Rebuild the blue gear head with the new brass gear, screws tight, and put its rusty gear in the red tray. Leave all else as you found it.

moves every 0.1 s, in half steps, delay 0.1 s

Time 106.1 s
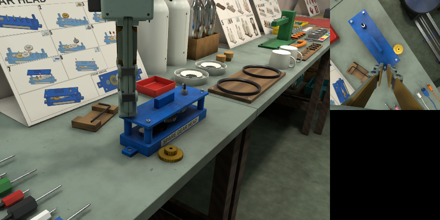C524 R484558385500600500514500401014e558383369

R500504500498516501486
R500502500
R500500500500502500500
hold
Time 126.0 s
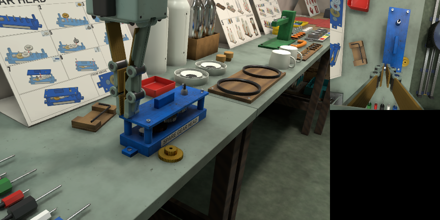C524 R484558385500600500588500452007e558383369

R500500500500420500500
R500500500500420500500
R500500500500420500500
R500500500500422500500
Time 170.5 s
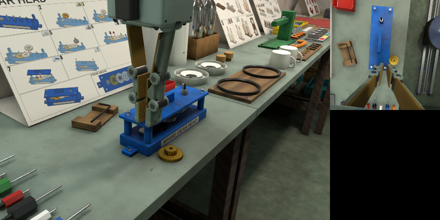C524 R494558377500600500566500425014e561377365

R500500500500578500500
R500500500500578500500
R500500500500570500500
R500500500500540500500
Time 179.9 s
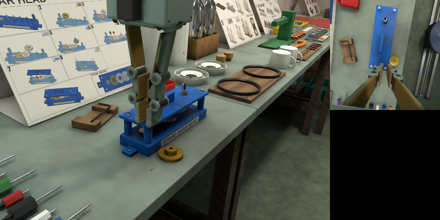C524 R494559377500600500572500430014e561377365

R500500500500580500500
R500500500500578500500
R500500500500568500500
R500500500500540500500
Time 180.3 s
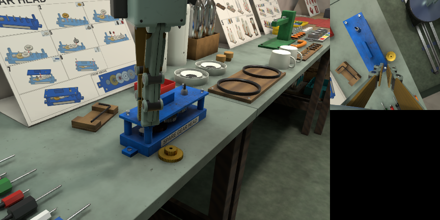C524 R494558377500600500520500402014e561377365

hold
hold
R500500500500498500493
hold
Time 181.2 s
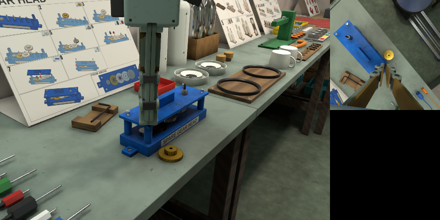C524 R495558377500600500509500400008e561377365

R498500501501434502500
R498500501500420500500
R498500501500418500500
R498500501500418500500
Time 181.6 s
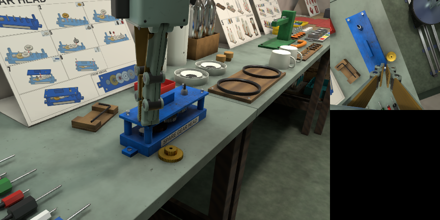C524 R495558377500600500553500415008e561377365

R498500501500418500500
R498500501500418500500
R498500501501420502500
R498500501501420502500
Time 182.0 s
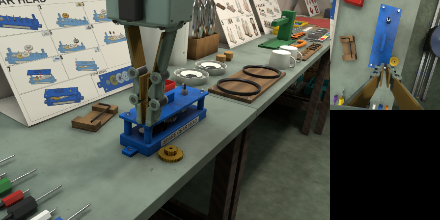C524 R495558377500600499592499461007e561377365

R498500501501418502500
R498500501500420500500
R498500501500418500500
R498500501500418500500
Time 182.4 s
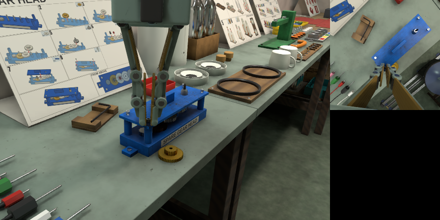C524 R495558377500600499598500520007e561377365

R498500501501420502500
R498500501501420502500
R498500501501418502500
R498500501502418499500
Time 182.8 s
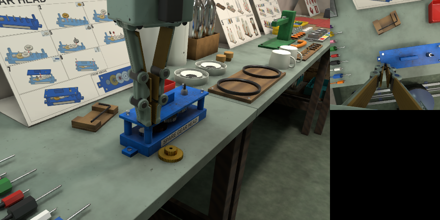C524 R495558377500600499569501572007e561377365

R498500501502418499500
R498500501501418502500
R498500501499420503500
R498500501500420500500
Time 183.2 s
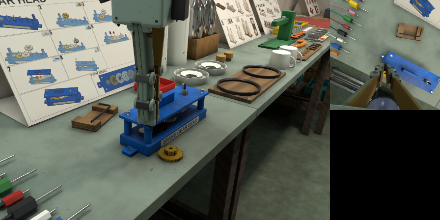C524 R495558377500600500515500599007e561377365

R498500501502420499500
R498500501501420502500
R498500501501420502500
R498500501500420500500
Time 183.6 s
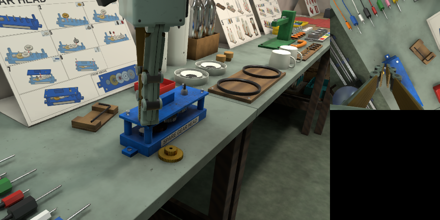C524 R495558377500600500456500590007e561377365

R498500501500420500500
R498500501500420500500
R498500501501420502500
R498500501501420502500
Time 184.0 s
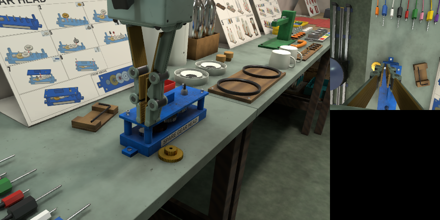C524 R495558377501600500413501549007e561377365

R498500501501420502500
R498500501500420500500
R498500501500420500500
R498500501500420500500
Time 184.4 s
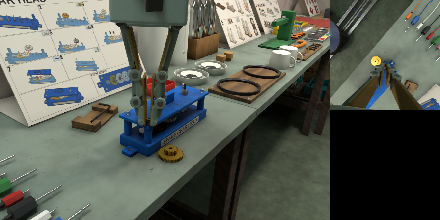C524 R495558377500600500400500491007e561377365

R498500501501420502500
R498500501501420502500
R498500501501420502500
R498500501500420500500
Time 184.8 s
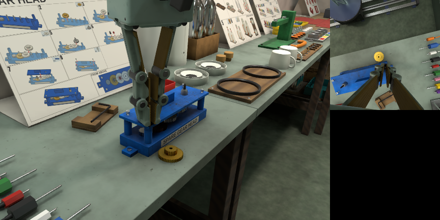C524 R495558377500600500424500435007e561377365

R498500501500430500507
R498500501500460500500
hold
hold
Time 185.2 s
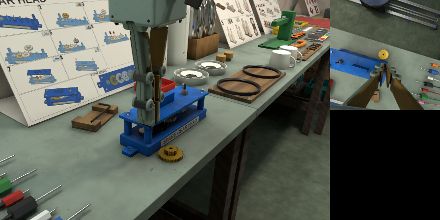C524 R494558377500600500456500410015e561377365

hold
hold
R500500500500534500500
R500500500500568500500
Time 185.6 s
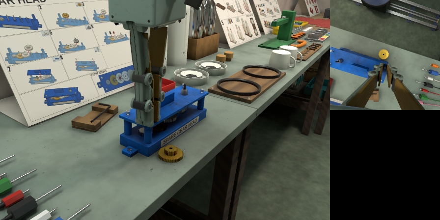C524 R494558377500600500447500415015e561377365

R500500500500580500500
R500500500500580500500
R500500500500580500500
R500500500500580500500
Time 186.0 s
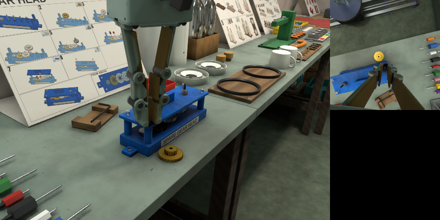C524 R494558377500600500408500461015e561377365

R500500500500580500500
R500500500500580500500
R500500500500580500500
R500500500500580500500
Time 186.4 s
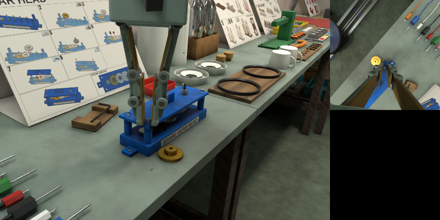C524 R494558377500600500402500521015e561377365

R500500500500578500500
R500500500500578500500
R500500500500580500500
R500500500500580500500
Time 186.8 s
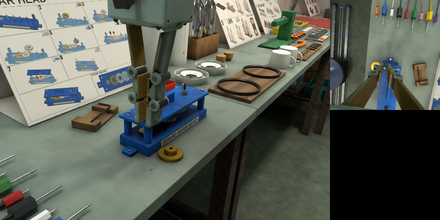C524 R494558377500600500431500572015e561377365

R500500500500580500500
R500500500500580500500
R502500499499580498500
R502500499499578498500
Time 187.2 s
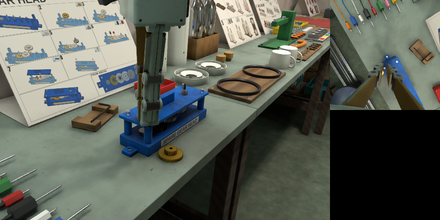C524 R494558377500600500485500599015e561377365

R500500500500578500500
R498500501500580500500
R500500500500580500500
R500502500500578500500
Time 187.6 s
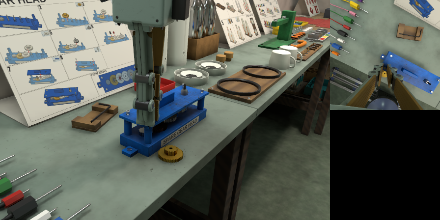C524 R494558377500600500544500590015e561377365

R499500498500580500500
R500500500500580500500
R500500500500580500500
R500500500500578500500
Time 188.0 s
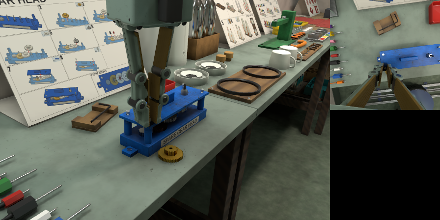C524 R494558377500600500587500549015e561377365

R500500500500578500500
R500500500500580500500
R500500500500580500500
R500500500500578500500
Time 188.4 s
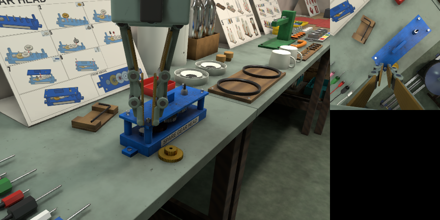C524 R494558377500600500600500491015e561377365

R500500500500578500500
R500500500500580500500
R500500500500580500500
R500500500500580500500
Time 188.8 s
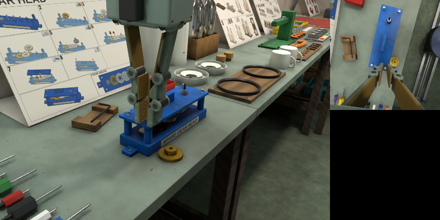C524 R494558377500600500577500436015e561377365

R500500500500580500500
R500500500500580500500
R500500500500580500500
R500500500500570500500
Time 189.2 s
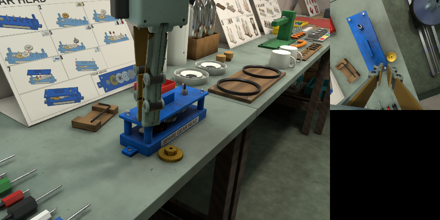C524 R494558377500600500526500403015e561377365

R500500500500538500500
hold
hold
R500500500500500500492
hold
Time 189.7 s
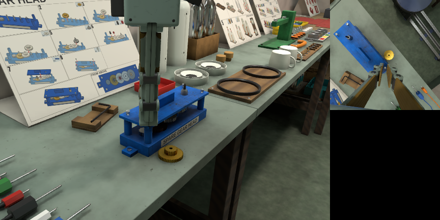C524 R494558377500600500509500400015e561377365

hold
hold
hold
hold
R498500501500466500500
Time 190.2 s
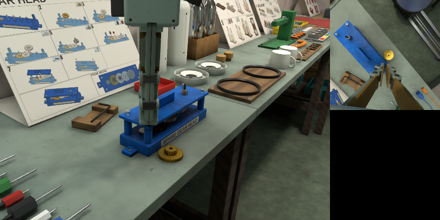C524 R495558377500600500509500400007e561377365

R498500501500432500500
R498500501501418502500
R498500501501418502500
R498500501500418500500
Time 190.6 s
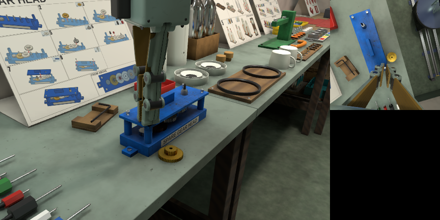C524 R495558377500600500560500420007e561377364

R498500501500420500500
R498500501500420500500
R498500501500420500500
R498500501500418500500
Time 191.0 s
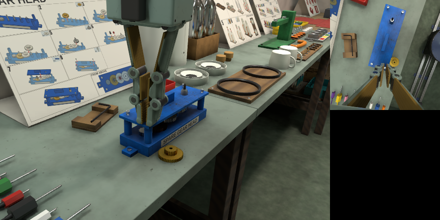C524 R495558377500600499595499468007e561377365

R498500501501418502500
R498500501501420502500
R498500501501420502500
R498500501500420500500
